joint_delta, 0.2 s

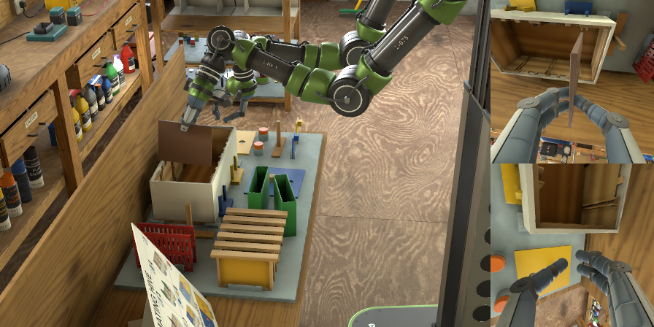R joints 4 16 84 -3 -108 -3, 626 -261 154, 53 -4 -85, 85 1 53, 12, tips 0 -15 145, 12 13 146, -12 13 146. L joints -21 30 81 -39 -92 -78, 706 49 281, 41 -17 -89, 21 97 -9, 1, tips 0 9 145, 12 -9 146, -12 -9 146. Torso joints 825. Base. Camera 518 1688 1089, 2 -87 -49, -100 0 -4

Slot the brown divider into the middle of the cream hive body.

R500500500500500500501t500501500i500500500m500500500 L436516473481479560499t500487494i500511496m500511496
